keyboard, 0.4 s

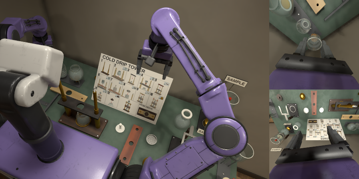R 119 525 483, 0 100 0, -98 0 20, 86. L -422 844 850, 0 100 1, -95 0 -31, 48. Base. Camera 1729, 8 79 60, 99 -11 0

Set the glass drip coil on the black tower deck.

L> d77 r36 s69 q10 x10
